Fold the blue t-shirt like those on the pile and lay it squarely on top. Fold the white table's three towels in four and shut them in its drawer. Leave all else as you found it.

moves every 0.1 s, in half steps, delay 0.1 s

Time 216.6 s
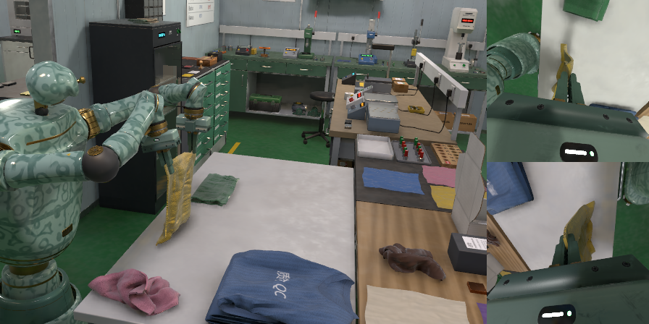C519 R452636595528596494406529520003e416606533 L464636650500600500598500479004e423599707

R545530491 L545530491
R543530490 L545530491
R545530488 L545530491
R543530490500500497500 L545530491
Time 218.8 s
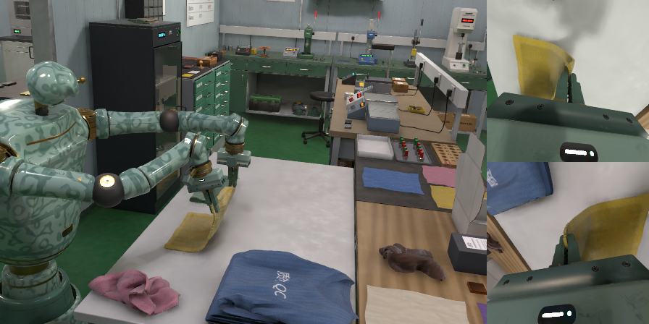C519 R487662587533594493408534519003e416629546 L500662643500600500598500479004e439616682

R494502500499500496500 L493502501
R487504500498500494500 L486504502
R477508501498500491500 L477508504
R470512505498500488500 L470512505
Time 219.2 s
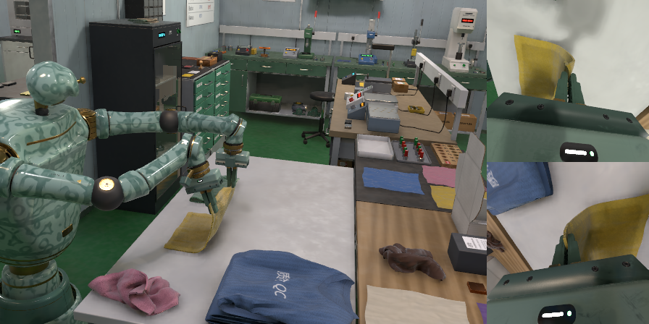C519 R486663587536593492409537519003e415631545 L498662643500600500598500479004e439616683

R464516504498500488500 L463518505500500503500
R460520505497500490500 L458520506500500506500
R460522505497500490500 L458522509502502509500
R461524507497500490500 L458524509503502510500
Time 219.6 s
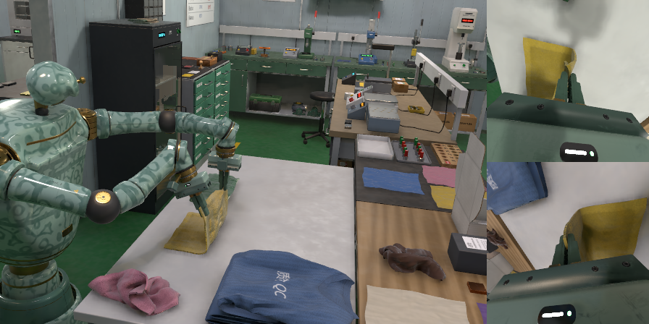C519 R478667588544589491412545518003e414638539 L490667644498600500598502479004e436618690

R461526507498500491500 L460526508502500512500
R461526507498500491500 L460526508501500510500
R461526507499500490500 L461526509502500512500
R461526507499500490500 L462528508503500513500
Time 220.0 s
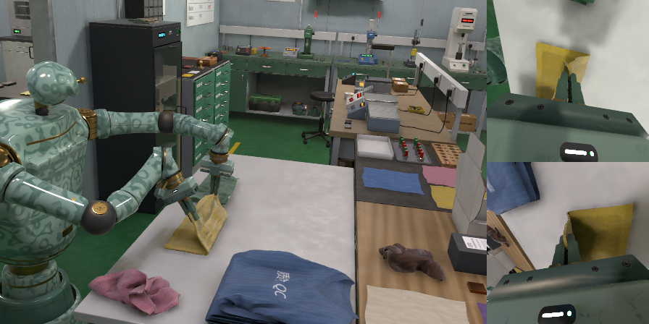C519 R471672590550586489416551518003e412644535 L482672646492600502597509479004e434620694

R465528506498500488500 L464530507503500516500
R467530504495500488500 L467528507504500517500
R467530507497500487500 L468528509504500517500
R465530506497500487500 L467528507504500517500
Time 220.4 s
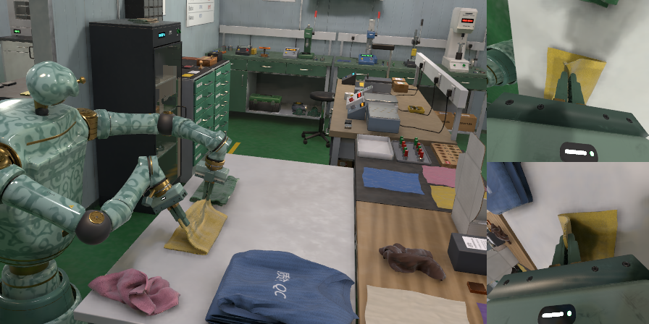C519 R463678591557581488420558517003e409650532 L475679648481598504596520480004e433622695

R465532506498500488500 L468530506504500517500
R467532504498500488500 L468530506503500516500
R468534506497500490500 L470532507503500516500
R470534505498500491500 L470534507503500516500
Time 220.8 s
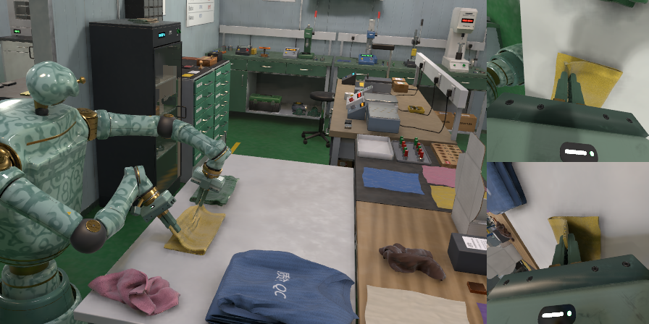C519 R456685592564576487426565516003e406656531 L469685649470595507593531481004e433625695

R479534502499500493500 L478534505502500514500
R490532501 L488532502502500509500
R497526500 L497524500
R500518500499500498500 L500516500
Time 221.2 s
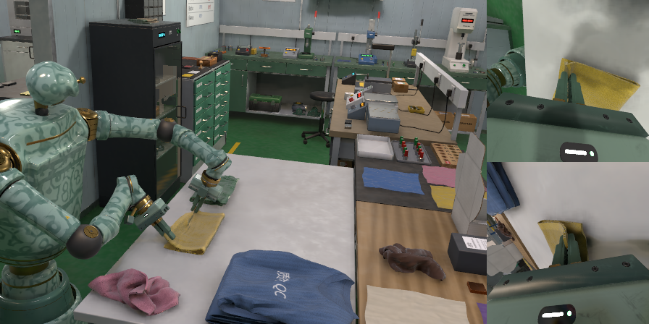C519 R453693593566574486428568515003e403661531 L465693650462592508590539481004e433629693

L500508500
hold
hold
hold
R500498500500500500512 L500496500500500500511
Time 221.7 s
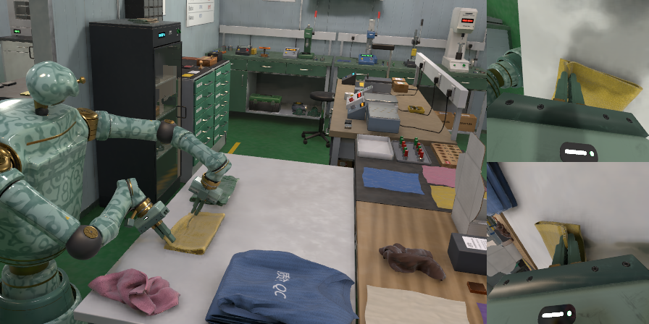C519 R453694593567573486428568515003e402661531 L465694650462592508590539481004e433630693

R499496498500500500517 L500494500500500500522
R497492500 L498492501
R493490501 L498492501
R488488502 L500492500
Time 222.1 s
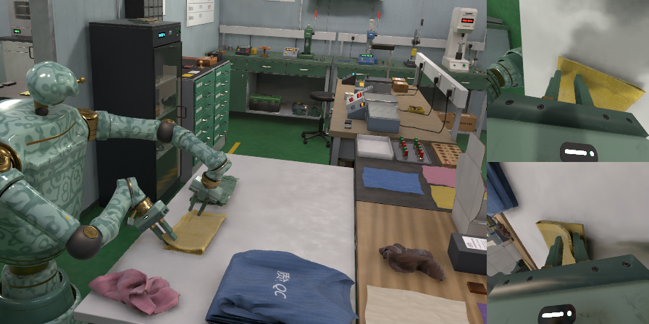C519 R453693593567573486428568515020e402661531 L466693650462592508590539481026e433629693

R483486504 L500490500
R475484505 L502482499
R470478505 L502470499
R468470506 L504458499
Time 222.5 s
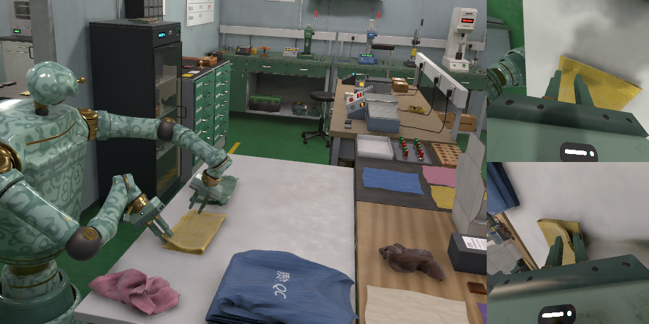C519 R449690594567573486428568515020e402662531 L466690650462592508590539481026e434628693

R468468506 L504452499
R480478504 L503466500
hold
R500498500
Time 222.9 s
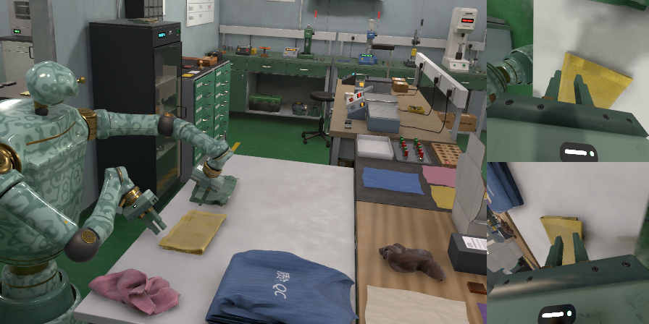C519 R444685595567573486428568515020e400665534 L467683650462592508590539481026e434623694

hold
R499496498
R497490490501502504500 L499496498
R495482481502500509503 L499494498499500498500
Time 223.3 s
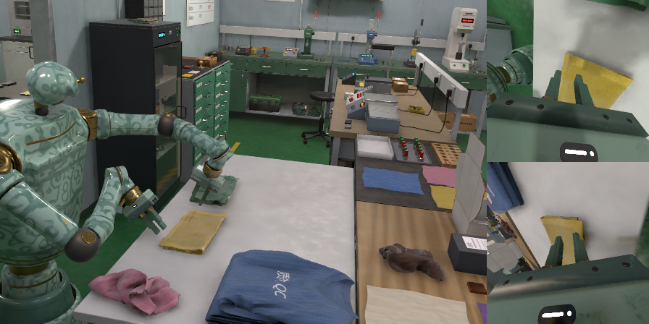C519 R444685595566573486428568515020e400665534 L467683650462592508590539481026e434623694

R491468468503500513500e503492479 L499490498499500496500
R490456457503500519500e525456458 L499488498499500493503
R489444447505500525500e548406433 L497484497498500491500
R488438439505500527500e553372416 L497482497498500491500
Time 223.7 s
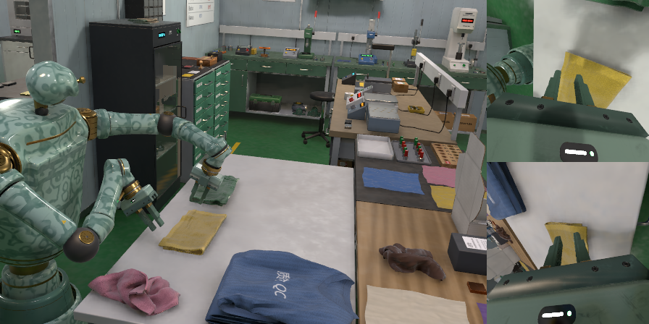C519 R442678588558581488421559516023e401662530 L467681650465593508591536481029e434623695

R486438433505500527500e536366412 L499482496498500491500
R486442431503498526503e512384412 L500482497498500491500
R490456422503496516500e485436411 L497482497498500491500
R495472413504492505500 L497482497498500491503
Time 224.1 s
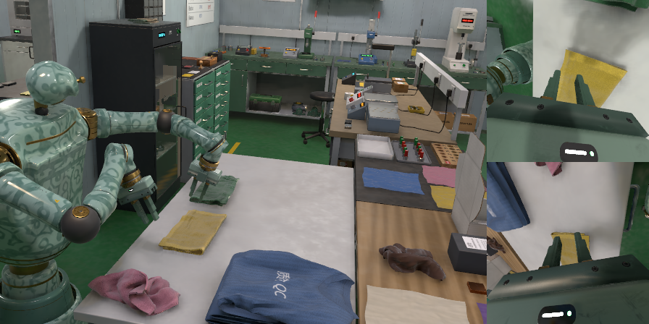C519 R439665574543590491412544517026e408638512 L467677649471596506594529480029e432621697

R495482407503490497500 L497482497498500491500
R497484406502490496500 L497482497498500491500
R495484407500490497500e434524428 L497482497498500491500
R498484408502492499503e429526434 L497482497499500493500
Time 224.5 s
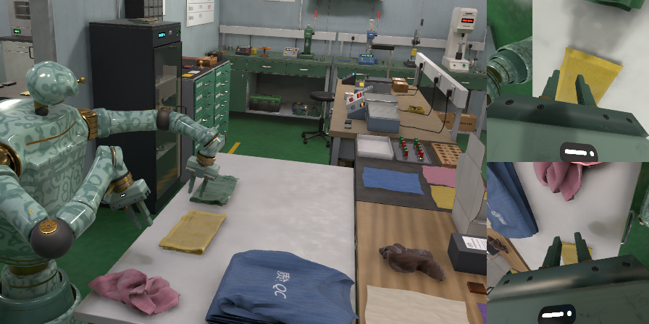C519 R438662555544590497411544512026e397638494 L466674648478597504595523480032e431619700

R498484408502492496500e426524440 L499482498499500493500
R497482406502490496500e423518442 L499482498498500491503
R495482407502490496500e422514448 L497482497498500491500
R496484409502490496500e421510456 L497482497499500490500
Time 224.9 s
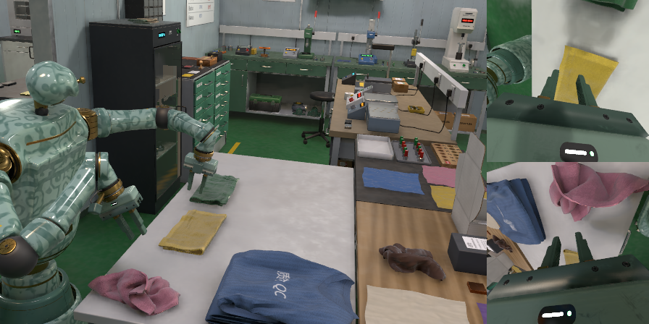C519 R437658535546589502411546507029e381643481 L466670648483599503596517480035e430618702

R496486412500490494500e422510464 L497482497499500490500
R497490419502488493500e426514471 L499482498498500491500
R498498436502484487500 L499482498498500491500
R501508452504480481500 L497482497498500491504
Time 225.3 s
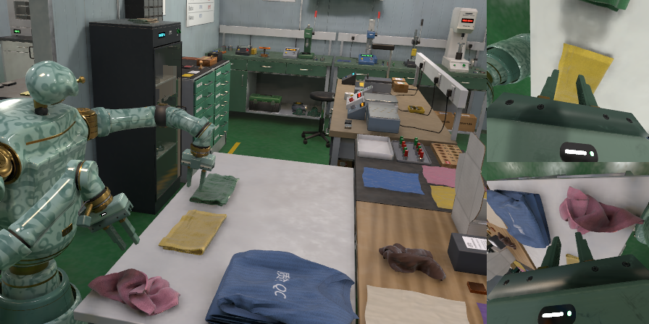C519 R436656518550586508413550500029e365646473 L466667647490599502597510479035e428616704

R502512462503478476500 L497482497498500491500
R500512463503476476500 L497482497499500493500
R500510463503476476500 L499482498499500493500
R500512463503476476500e448554525 L497482497498500491500
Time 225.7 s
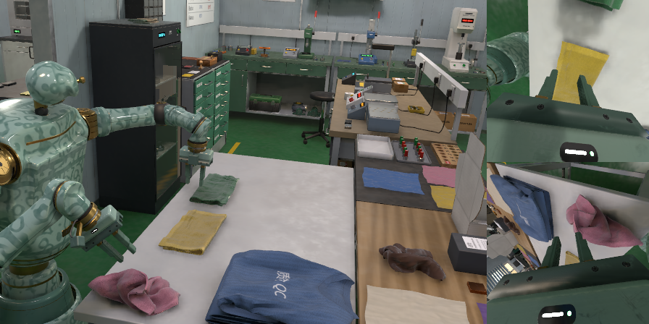C519 R437658510561577520423563488029e350654473 L466663646496600501598504479039e427615705

R499512462503478476500e457556533 L494482492495500494500
R499512462502478477500e467552536 L491484486
R499512462502478477500 L490486485494500500500
R499512464505476478500 L487486482493500501503
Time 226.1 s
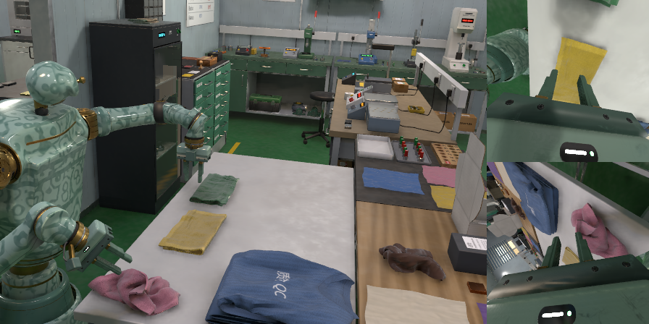C519 R437660502568566532438575478029e341665479 L464660644500600498598500479039e426614706

R499512464505476478500 L486486480491500502500
R497512463503478476500 L486486480491500502500
R497512463503478476500 L486486480493500501500
R497510466503476476500 L487486482493500501500
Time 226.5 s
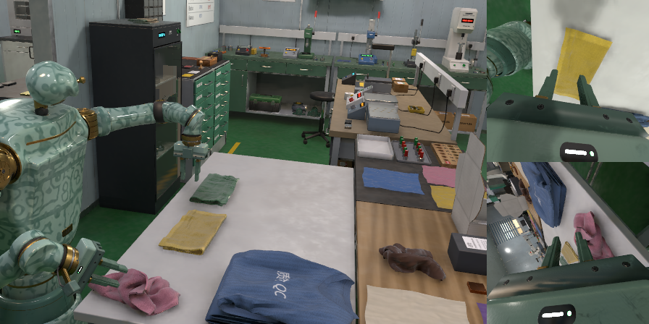C519 R436663494571552546456585472029e338672485 L462657640499600492598500479042e426613706

R499512477503476476500 L486486480493500504500
R499516490503478476500 L486486480493500504500
R501520502505478478500 L486486480493500501500
R501520510505476478500 L486486480493500501500
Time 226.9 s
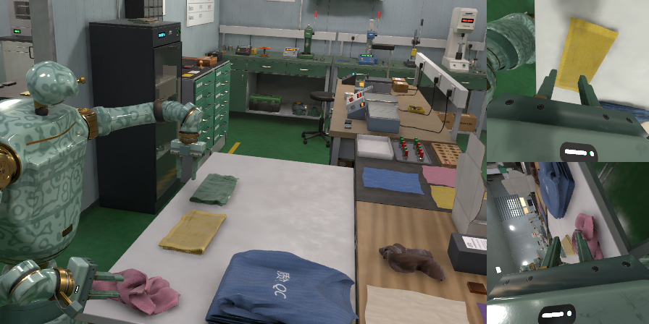C519 R436666490570539560476592469029e340675489 L459654636497599487598500479042e427613706

R500522513505476478500 L486486480491500502500
R500522513505478478500 L486486480491500502500
R500522513502478477500 L485486482493500501500
R500522513502476477500 L486484480493500501500
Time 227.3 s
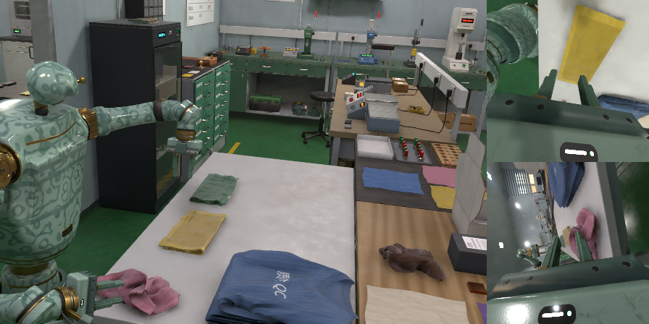C519 R436671492564526572497595469029e344678493 L456651632496598482598500479042e427612706

R499522511505476478500 L486484480491500502500
R499522511505476478500 L487486482491500502503
R499522511505478478500 L487486482493500501500
R499522511505478478500 L486486480493500501500
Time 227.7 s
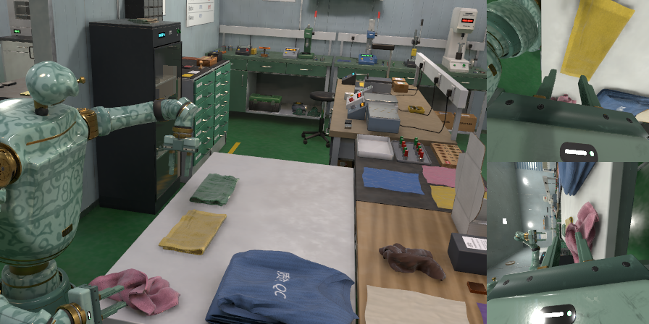C519 R436676495552512584520594474029e351678494 L453648628495597476598500480045e427612705

R498522510504480481500 L487486482494500502500
R498518507501482483500e538492505 L490488485494500502500
R498512507502486487500e535494507 L491490489496500501500
R500508506501490492500e525496505 L494494492496500501500
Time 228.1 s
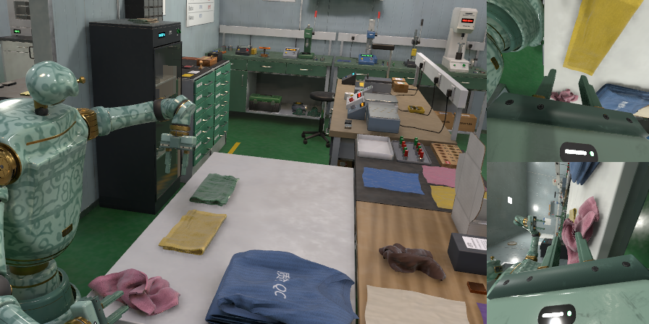C519 R436680496543505590534592479029e357677494 L451646625494596472598500479045e427611705

R498506504499494496500
hold
R500498500500500500500
hold
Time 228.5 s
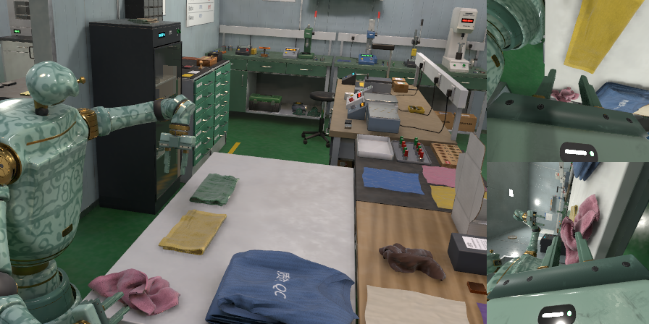C519 R436681497540503592537591481029e360676495 L451646624494595471598500479045e427611705

hold
hold
hold
R500500500
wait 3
R502500509500496500500
R506500516500492500503
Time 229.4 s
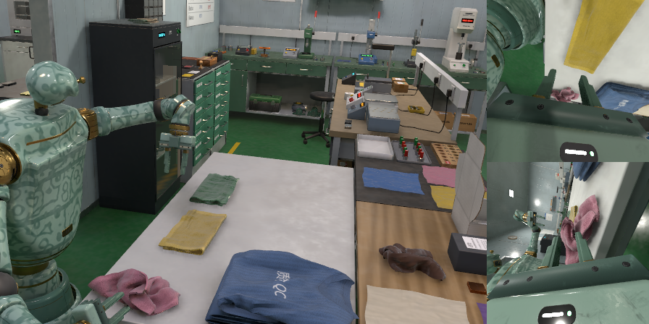C519 R436681497540503592537591481029e360676495 L451646624494596471598500479045e427611705

R512502527500486500500
R514504532501482502500
R518504537501480502500
R518504540500482500500e546492521
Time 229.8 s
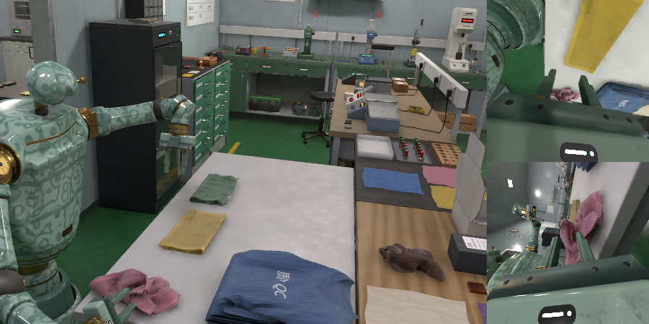C519 R439682503530503595538591486032e365674495 L451646624494596471598500479045e427611705

R514502548500488500500e532510538
R512500555
R509500545
R505500530 L497498500
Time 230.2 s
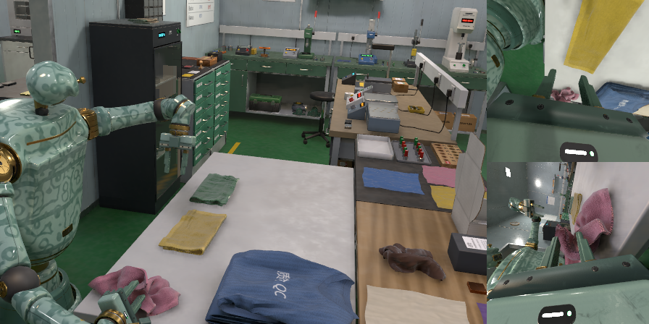C519 R443682513523503597539591488032e371675501 L451646624494596471598500479045e427611705

R502500514
hold
hold
R500498500500500500490
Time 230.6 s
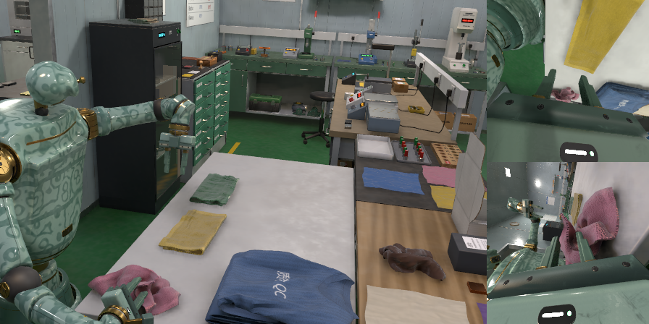C519 R443682515523503597539591488032e371677504 L451645624494596471598500479045e427611705

hold
hold
hold
R498500501499500498478
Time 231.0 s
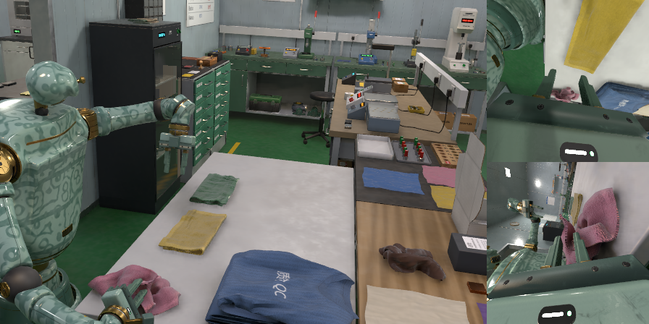C519 R443682515523503597539591488022e371677504 L451645624494596471598500479045e427611705

hold
hold
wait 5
R499486498 L499500498
R499470498 L497500497497500500500
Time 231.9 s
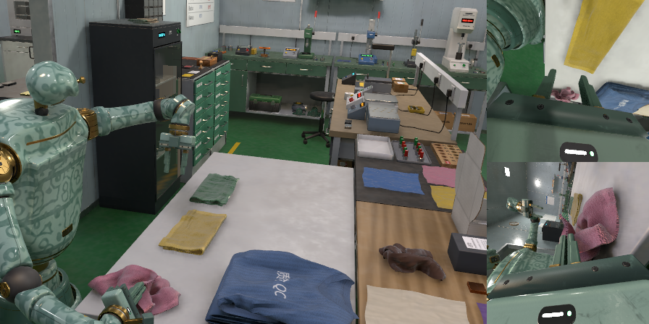C519 R443682515523503597540591488002e371677504 L451645624494596471598500479045e427611705

R500450500 L498500494494498500500
R498436501501502502500 L498498491492496499500
R501432502502504506500 L498498488490496501500
R503434503505508512500 L498500488489496499500
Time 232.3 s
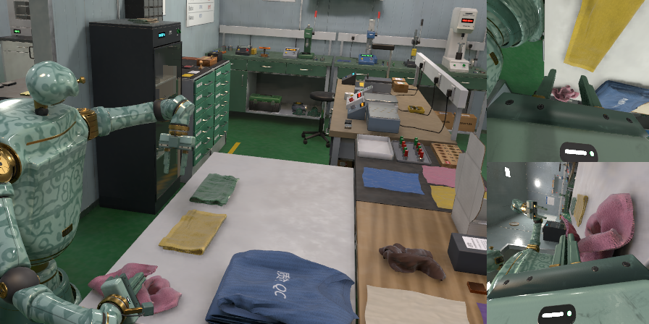C519 R443673515523503597539591487002e370677502 L450646623494594468598499481045e427612705

R505442503507514518500 L498500488489494499500
R507452505507518523500 L495500488489494499500
R507458505508518525500 L497500487489496499500
R508458504508520525500e492510512 L497500487489496499500
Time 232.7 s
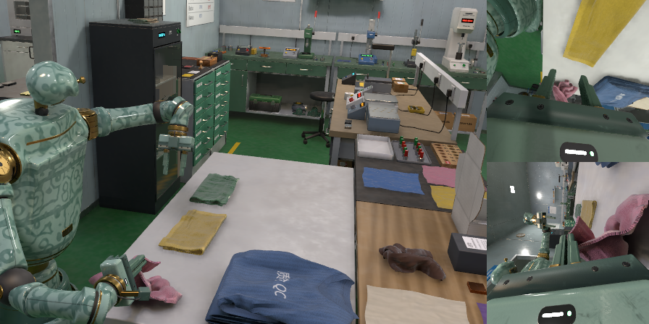C519 R444661516531503595527596488002e368678502 L450646620496592460599498485045e426614707

R508458504508520525500e493508511 L498500488490494501500
R507460505506520526500e494506505 L497500487488494502500
R507460505506518526500 L497500487489496499500
R507458505508518525500 L497500487489496499500
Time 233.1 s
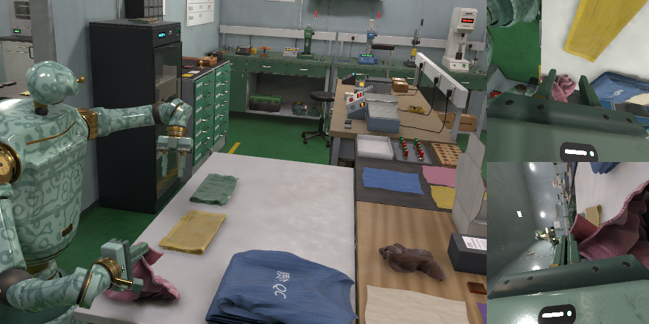C519 R446653517544505590507599491002e366680504 L450646617497588453599497488045e425616708

R507458505508518525500 L498498488489496499500
R507458505508520525500 L498498488487496500500
R507460505506520526500 L498500488489494499500
R507460505508518525500 L498500488489494499500
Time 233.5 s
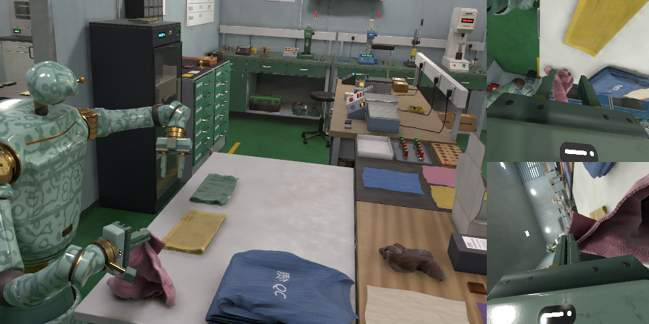C519 R448644518554510583488599496002e365679502 L449646615499584446600496491045e424619710

R505464503508518525500 L497500487489496499500
R504468502506520526500 L497498487489496499500
R503470503506520526500 L497500490490494501500
R503470503508518525500e503482479 L497500490490494501500
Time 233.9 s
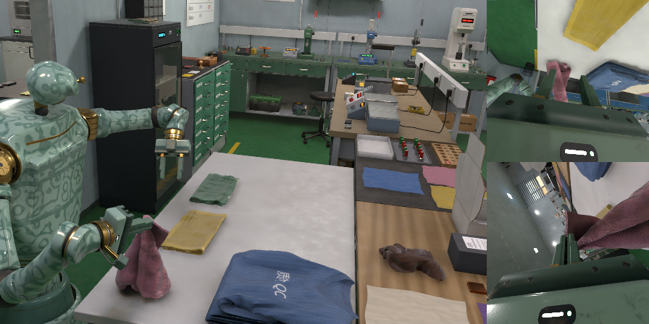C519 R449637519563517576470595504002e365677498 L449646612501579439600495495045e423621711

R504470505508518525500e506480476 L498500488489496499500
R504470505508518525500e507474471 L497498487487496500500
R503470503506518526500e506468466 L497498487487496500500
R501470502506518526500 L496500485489494499500
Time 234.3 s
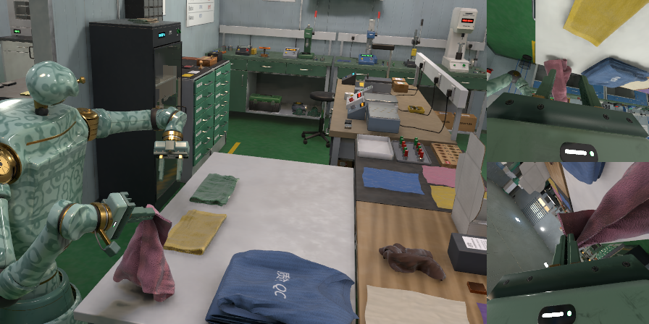C519 R450631520569525568454588514002e365672492 L449646610504574433600495499045e421623712

R501472504506520526500 L497500484489494499500
R501472504508520525500 L496500483490496501500
R501470504508518525500 L496500483489496499500
R501470504508518525500 L496502483489496499500
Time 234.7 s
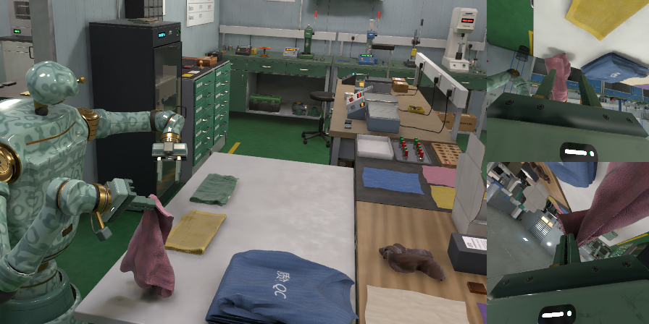C519 R451626521573535559442577526002e367664485 L448646606506569428600495503045e421625712

R501470504506518526500 L496502483489494499500
R501470504506518526500 L496500483489494499500
R500470503508518525500 L496500483490496501500
R500470503508518525500e521442482 L497500484490496501500
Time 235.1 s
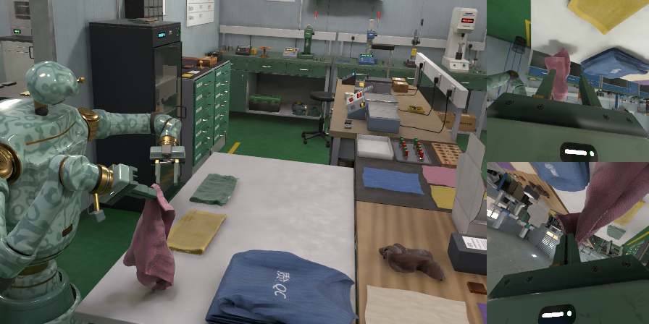C519 R452620521573546551433564538002e369651478 L447647603509563423600495508045e420628712

R500470503506518526500e522440486 L496502483489494499500
R500470506506518526500e522438489 L496502483487494500500
R500470506508520525500 L494500484487496500500
R498472504508520525500 L494500484489496499500
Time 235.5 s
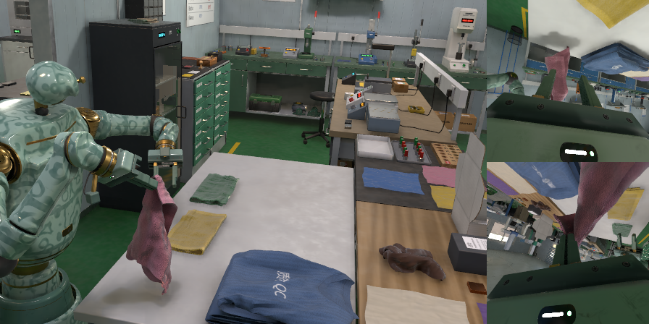C519 R452614522570556544429549550002e374639475 L447647599512557418599496511045e420630712

R498472504508520525500 L497500484489496499500
R498470504506518526500 L496500483489494499500
R497470505506518526500 L496500483490494501500
R497470505508518525500 L497500484490496501500
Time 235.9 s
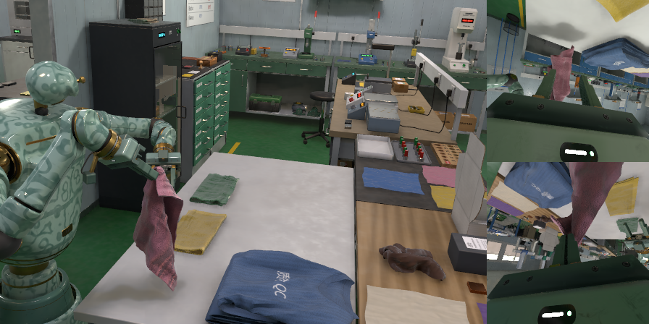C519 R452608522565567537429533562002e378626474 L446648595515550414599497515045e420633711

R497470505508520525500 L496502485489496499500
R498470507506520526500 L494500484489494499500
R498470507506518526500 L494500484489494499500
R497470505508518525500 L497500484489496499500
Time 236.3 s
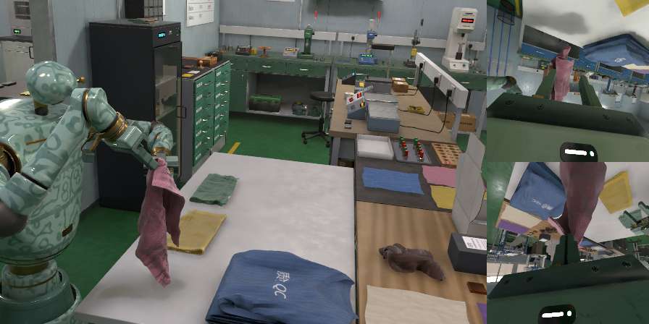C519 R451602523556576533434517573002e382613476 L445648592518543411598498519045e420637710

R497472505507518523500 L497500484490496501500
R498476504505516519500 L497500487490496501500
R498482504504512515500 L495500491
R497488503503508510500 L498500494494498500500
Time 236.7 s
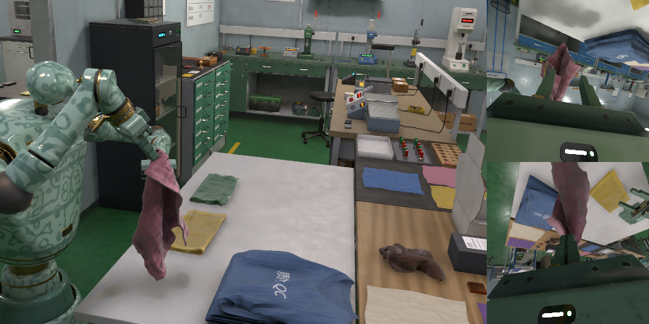C519 R451597524547583530443503582002e384602479 L445648589520536409598500522045e420641708

R498492501
hold
hold
hold
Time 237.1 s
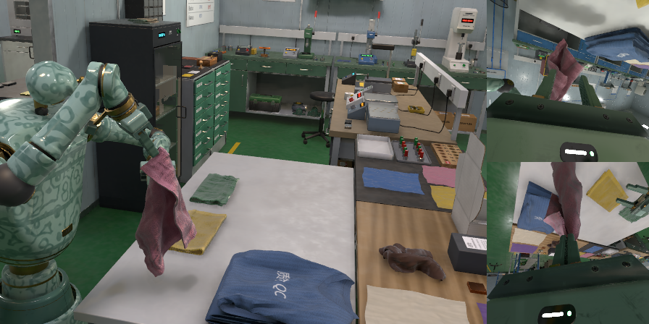C519 R451595525544585530445499584002e384599480 L445648588521534408597500523045e419643708

hold
hold
hold
hold
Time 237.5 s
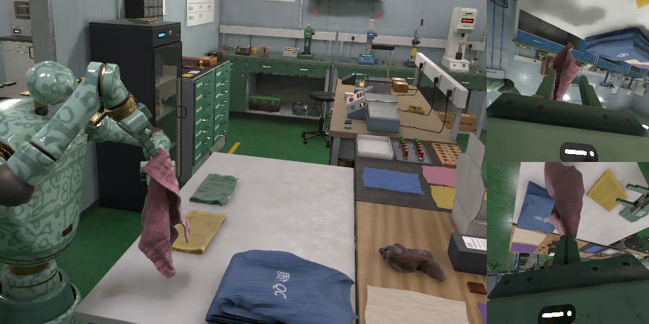C519 R451595525544585530445499584002e385599480 L445648588521534408597500523045e419643708

hold
hold
hold
hold
